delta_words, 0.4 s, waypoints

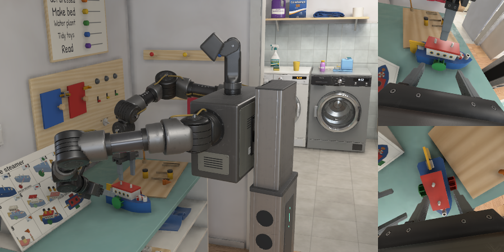R -281 661 1673, 0 100 0, 61 0 79, 59. L -356 688 1560, 51 53 67, 80 0 -60, 76. Base. Camera 792, -1 26 97, 100 2 0

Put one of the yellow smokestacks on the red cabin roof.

R right 21 down 10 away 120 cw 9 close 7 L away 1 tipaway 0 B500500500
